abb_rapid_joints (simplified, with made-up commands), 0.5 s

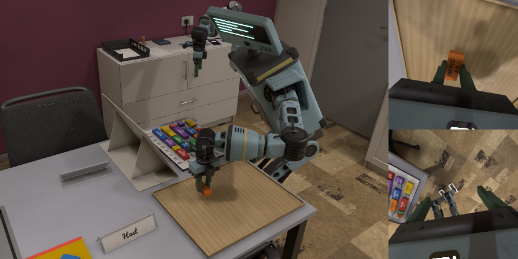R joints 33 125 10 136 123 -72 64, 335 -332 229, 0 1 -100, -35 -94 -1, 110. L joints 100 77 -70 97 85 -89 -49, 473 498 73, -1 1 -100, -93 -37 0, 30. Torso joints 336. Base. Camera 742 1550 945, -18 -85 -50, -98 19 4
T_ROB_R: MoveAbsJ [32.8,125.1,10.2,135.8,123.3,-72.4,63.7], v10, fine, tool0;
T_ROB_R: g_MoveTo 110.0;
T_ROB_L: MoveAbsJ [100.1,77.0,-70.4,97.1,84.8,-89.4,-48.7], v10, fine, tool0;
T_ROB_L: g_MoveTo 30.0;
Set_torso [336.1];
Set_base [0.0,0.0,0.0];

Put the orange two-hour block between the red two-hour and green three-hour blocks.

T_ROB_R: MoveAbsJ [33.1,125.1,10.2,135.8,123.5,-72.6,63.6], v10, fine, tool0;
T_ROB_L: MoveAbsJ [102.2,68.8,-72.4,111.9,83.1,-92.4,-25.7], v300, fine, tool0;
T_ROB_L: g_MoveTo 20.0;
Set_torso [334.7];
